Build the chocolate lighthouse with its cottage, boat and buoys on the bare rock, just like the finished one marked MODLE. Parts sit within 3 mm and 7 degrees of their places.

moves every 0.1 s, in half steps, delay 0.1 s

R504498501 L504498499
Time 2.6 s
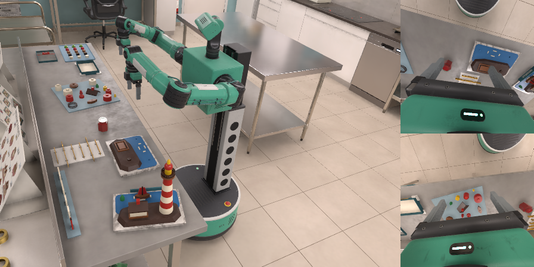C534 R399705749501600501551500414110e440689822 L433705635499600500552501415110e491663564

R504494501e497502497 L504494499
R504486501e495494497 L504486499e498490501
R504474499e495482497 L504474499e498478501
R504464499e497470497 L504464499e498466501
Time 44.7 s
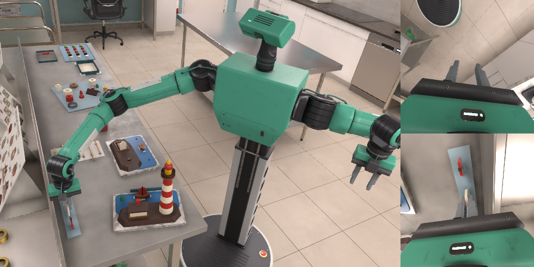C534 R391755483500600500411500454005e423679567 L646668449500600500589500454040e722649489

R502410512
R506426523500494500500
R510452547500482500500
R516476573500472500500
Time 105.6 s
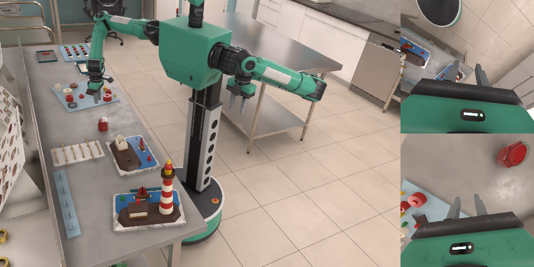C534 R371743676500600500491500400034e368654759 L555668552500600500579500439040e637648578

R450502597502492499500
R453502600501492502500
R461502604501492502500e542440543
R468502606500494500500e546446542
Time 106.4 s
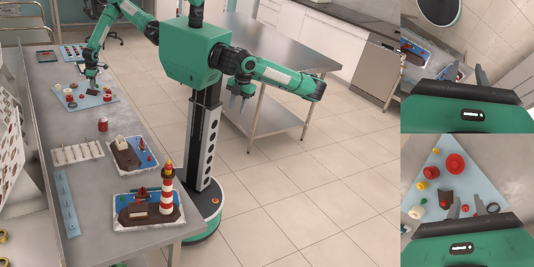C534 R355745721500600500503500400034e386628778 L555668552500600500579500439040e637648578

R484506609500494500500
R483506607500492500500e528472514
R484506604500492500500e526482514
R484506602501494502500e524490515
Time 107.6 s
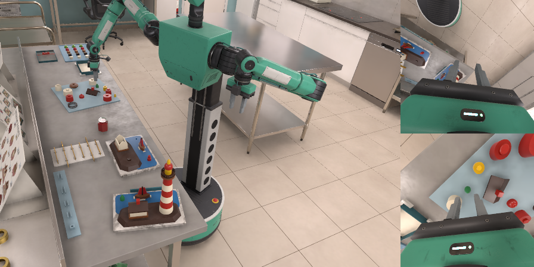C534 R348751762500600500512500401034e395620784 L555668552500600500579500439040e637648577

hold
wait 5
R504500501
hold
hold
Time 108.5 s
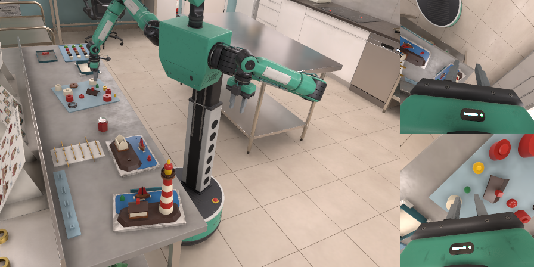C534 R348751762500600500512500401034e395620784 L555668552500600500579500439040e637648577

hold
R506518500
R508538499
R506548498
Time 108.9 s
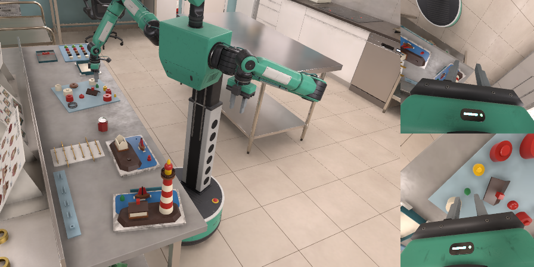C534 R349754761500600500512500401034e394621784 L555668552500600500579500439040e637648577

R504550499
R502540499
R503528501
hold
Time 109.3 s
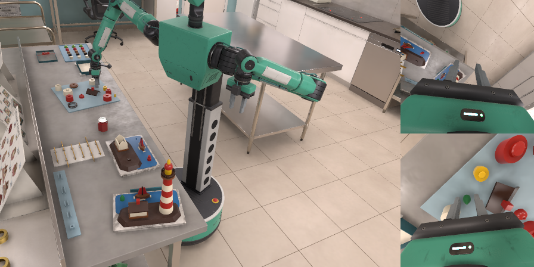C534 R349764761500600500512500401034e388627780 L554668552500600500579500439040e637648577

R503502501
hold
R503498501500500500466
hold
hold
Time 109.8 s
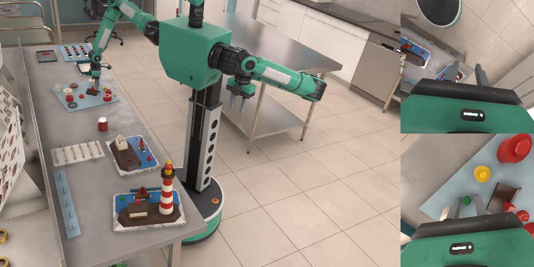C534 R349765761500600500512500401030e387628780 L555668552500600500579500439040e637648577

hold
hold
hold
R503476501
R503450501
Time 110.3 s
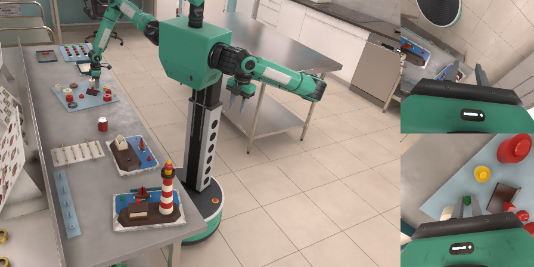C534 R349764761500600500512500401018e387628780 L555668552500600500579500439040e637648577

R500434500e539460521
R501430496e544464523
R501444477e527474512
R501466453
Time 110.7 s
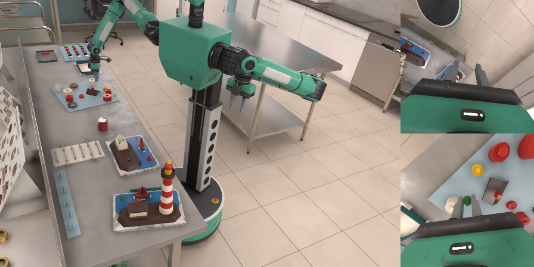C534 R349751760500600500512500401018e395621784 L555668552500600500579500439040e637648577

R502482425
R504488404
R507488394
R510486391
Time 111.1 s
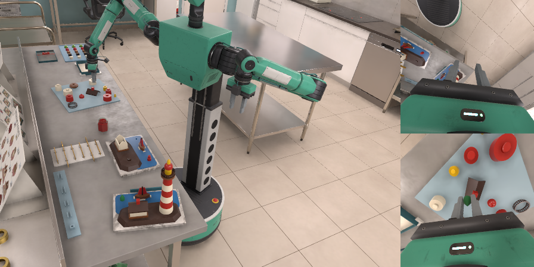C534 R350747742500600501512501401018e393620782 L555668552500600500579500439040e637648577

R510486391
R512488392
R517490393
R523490393
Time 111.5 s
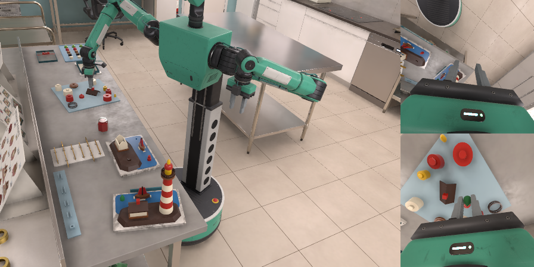C534 R352744718500600501512501401018e386627778 L555668552500600500579500439040e636648577

R532490394498500501500
R539492396
R545494401
R549496401
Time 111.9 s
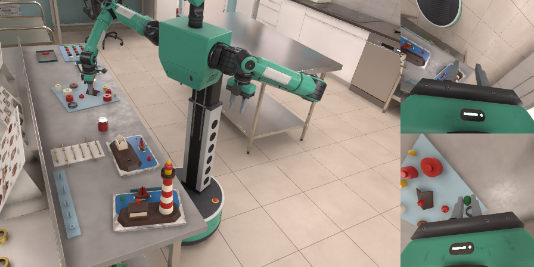C534 R358743695500600500512500401018e377638772 L555668552500600500579500439040e637648577

R554498404
R557498405
R557498405
R559498406e463568422
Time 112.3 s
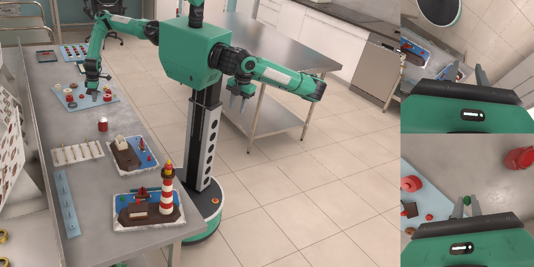C534 R370743673500600500512500401018e369653761 L555668552500600500579500439040e637648578

R562498409
R567496412
R576498418
R580498423
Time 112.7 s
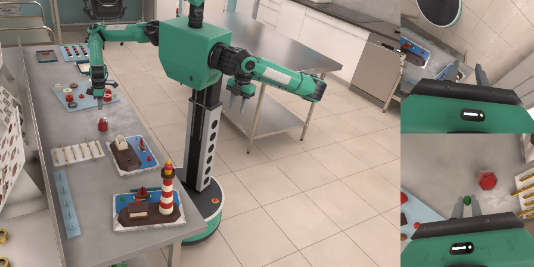C534 R383743653500600501512501401018e362668743 L555668552500600500579500439040e637648578

R583498428
R587498433
R592498435
R592502442
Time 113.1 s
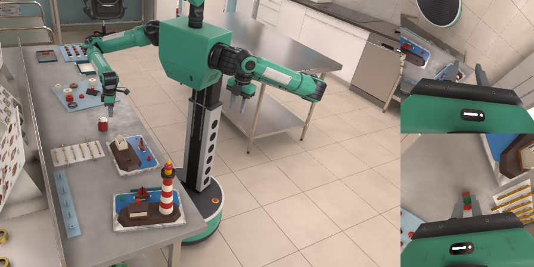C534 R402743636500600501512501401018e360682721 L555668552500600500579500439040e637649578

R593512445
R594520447497500499500
R594526454
R590532461
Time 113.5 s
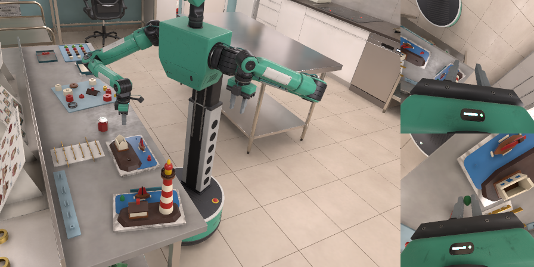C534 R422746624500600500512500401018e365694699 L555669552500600500579500439040e637649578

R570538470
R548542480
R525540494
R506532500
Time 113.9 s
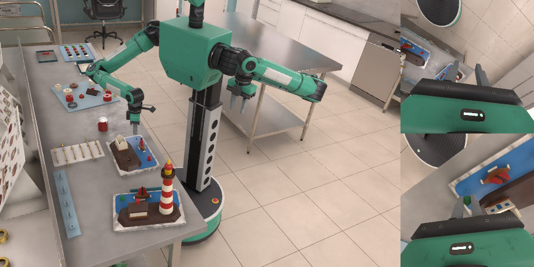C534 R436755617499600500513500401018e373704685 L555669552500600500579500439040e637649578

R499518503
hold
hold
hold
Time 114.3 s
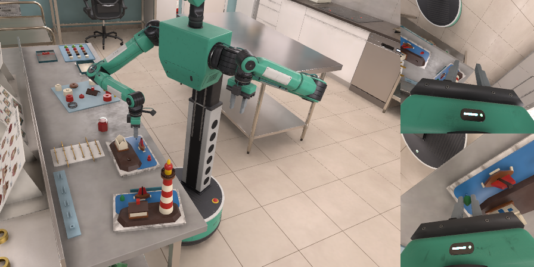C534 R436759617500600500513500401018e374705685 L555669552500600500579500439040e637649578

hold
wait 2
R497498503
hold
hold
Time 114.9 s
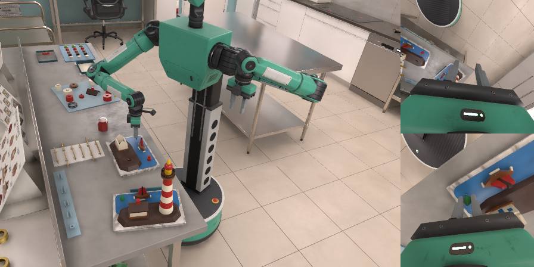C534 R436759617500600500513500401018e374705685 L555669552500600500579500439040e637649578

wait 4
R506504504502502499500
R511512507
R508516506500500500500
R501516504
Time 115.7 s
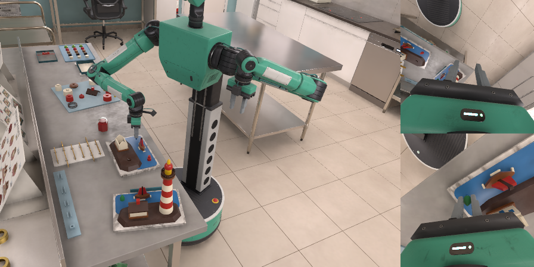C534 R437760618500600501512501401018e375706685 L555669552500600500579500439040e637649578

R499516503
R499516503
R501512504
hold
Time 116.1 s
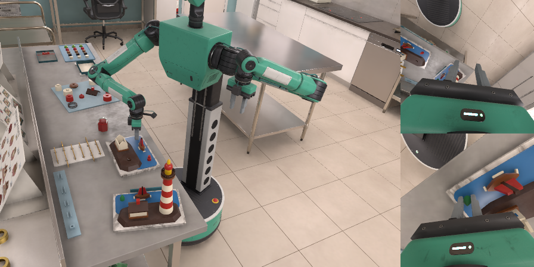C534 R437764618500600500512500401018e376707686 L555668552500600500579500439040e637648578

hold
hold
R501502502499500498513
hold
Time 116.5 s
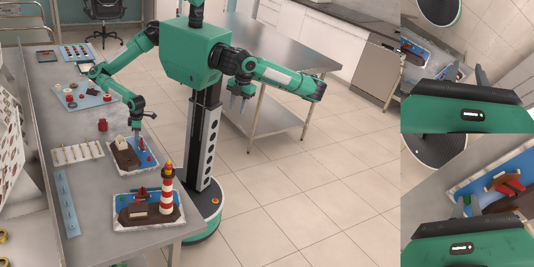C534 R437764618500600500512501401020e376707686 L555669552500600500579500439040e637649578

R501500502500500500500
hold
hold
R499498504
hold
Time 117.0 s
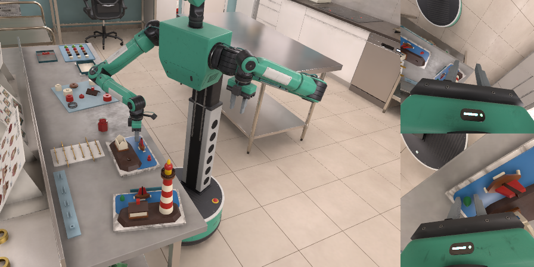C534 R437765618500600501512501401031e376707686 L555669552500600500579500439040e637649578

hold
hold
R499476503
R497454503
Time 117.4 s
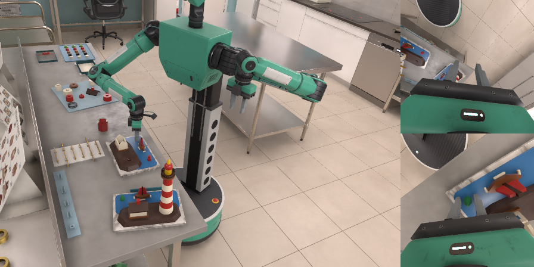C534 R437764618500600501512501401031e376707686 L555669552500600500579500439040e637649578

R485440507500504500500
R471438514500510500500
R445446525500518500500
R420458533500526500500
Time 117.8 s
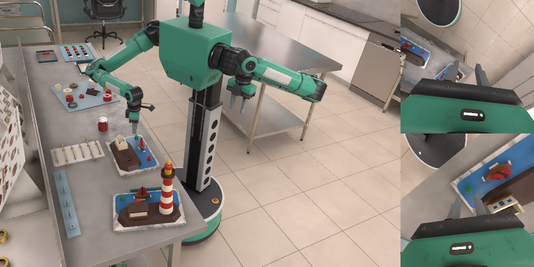C534 R433751620500600500507500400031e372703687 L555669552499600500579500439040e637649578

R408468541500530500500
R408476546500532500497
R411484549500534500500
R412492553502534499500
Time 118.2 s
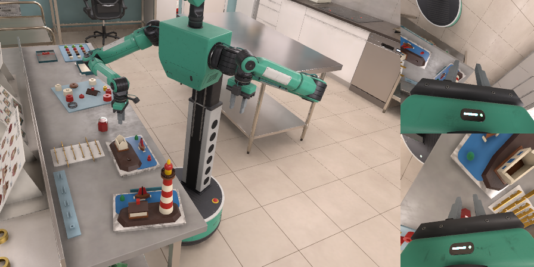C534 R413745628500600500483500401028e364694703 L555668552500600500579500439040e637649578

R415496556502534499500
R414498558500536500500
R420500563500536500500
R425500565500536500500
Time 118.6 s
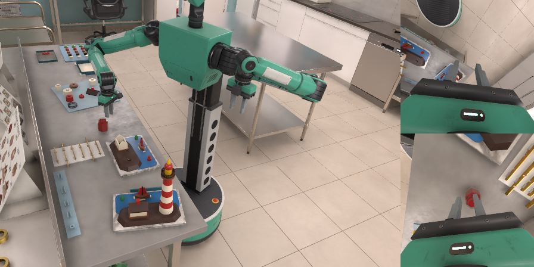C534 R395744641501600500457501410028e361684724 L555669552499600500579500439040e637649578

R430500568500536500500
R435500570500534500500
R440500573500534500500
R443500576500536500500
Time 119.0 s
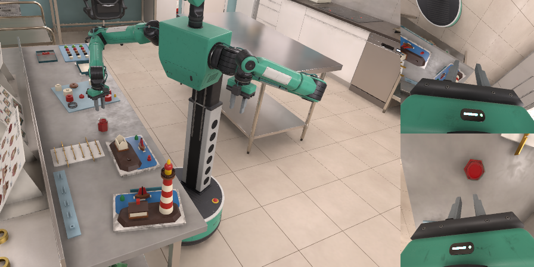C534 R379744656501600500435501424028e363672743 L555668552500600500579500439040e637649578

R444500578500536500500
R444500578500536500500
R446500577500534500500
R446500579500534500500
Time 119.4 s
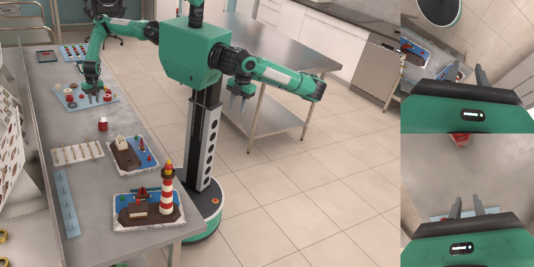C534 R367744673501600500417500445028e367658757 L555668552500600500579500439040e637649578

R451500582502536499500
R455500587502536499500
R462500589500534500500
R469500595500536500500
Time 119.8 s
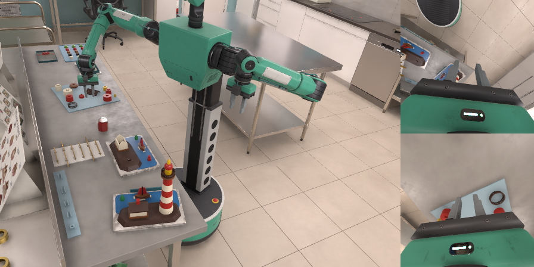C534 R356744691501600500405501469028e373644767 L555668552500600500579500439040e637648578

R476502599500534500500e533440529
R479502600500534500500e535446528
R484504602500536500500e533450523
R489508605502534499500
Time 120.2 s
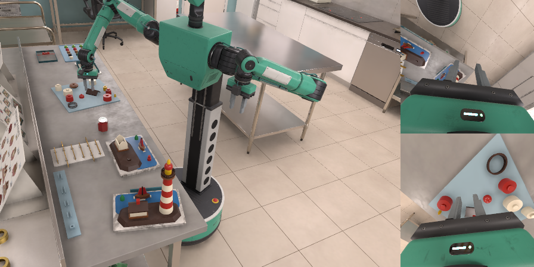C534 R351745712501600500400501496028e380630774 L555668552500600500579500439040e637648578

R490508602500532500500
R492508596500530500500
R493508580500526500500
R494512559500520500500
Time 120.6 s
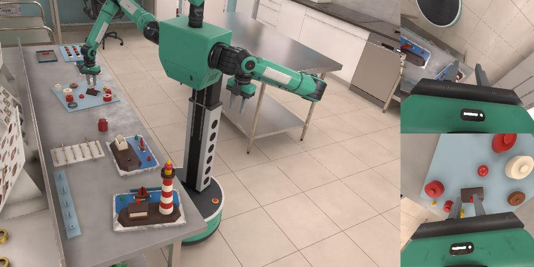C534 R349747734501600500402501520028e386620777 L555668552500600500579500439040e637648578

R498518532502512499500
R500522513
R503514501
hold
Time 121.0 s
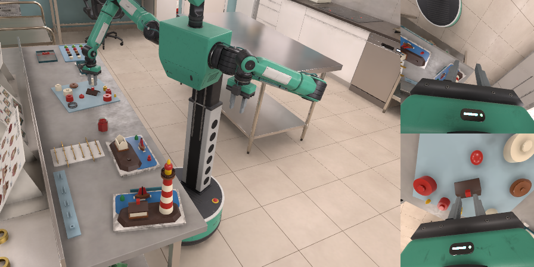C534 R348751740501600500404501527028e386620777 L555668552500600500579500439040e637648578

R503498501
hold
hold
hold
